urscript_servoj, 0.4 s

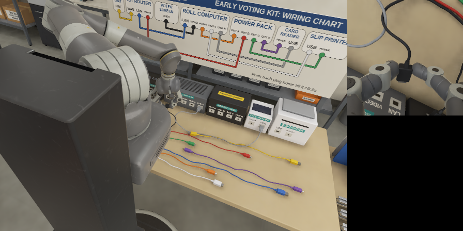R joints -62 86 -64 113 -58 -73 27, 546 72 77, 8 1 -100, -49 87 -4, 16, tips 0 -20 175, 30 95 176, 0 19 177, -30 95 176. Torso joints 933. Base. Camera -259 -246 775, 71 25 -66, 38 -92 6
servoj([-1.0771, 1.5087, -1.1154, 1.9696, -1.0110, -1.2749, 0.4711])
rq_move(228)
set_thumb([0.000, -0.020, 0.175])
set_index([0.030, 0.095, 0.176])
set_middle([0.000, 0.019, 0.177])
set_ring([-0.030, 0.095, 0.176])
set_torso([0.933])
set_base([0.000, 0.000, 0.0000])

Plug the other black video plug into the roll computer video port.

servoj([-1.0726, 1.4622, -1.1009, 1.9764, -1.0831, -1.2005, 0.8192])
rq_move(253)
set_thumb([0.000, -0.010, 0.172])
set_index([0.030, 0.094, 0.177])
set_middle([0.000, 0.002, 0.171])
set_ring([-0.030, 0.094, 0.176])
set_torso([0.931])
